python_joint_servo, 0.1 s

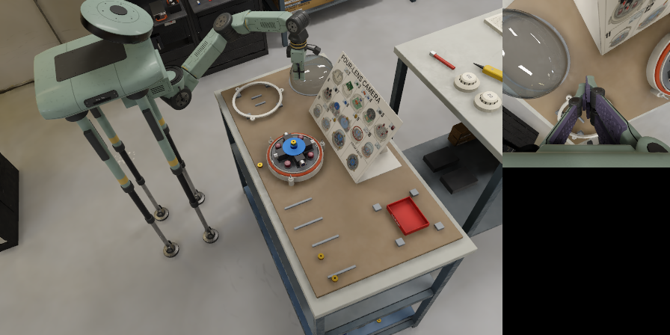R joints -23 116 79 75 63 104 -26, 735 -192 163, -4 -5 -100, -54 -84 7, 0. Torso joints 597. Base. Camera 239 -1401 1312, 10 59 -80, 93 -35 -14
arm.servo_j([-0.403, 2.020, 1.387, 1.316, 1.101, 1.823, -0.460])
arm.gripper.move(0.000)
torso.move(0.597)
base.move(0.000, 0.000, 0.000)

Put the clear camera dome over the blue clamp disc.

arm.servo_j([-0.330, 2.011, 1.473, 1.125, 1.144, 1.798, -0.592])
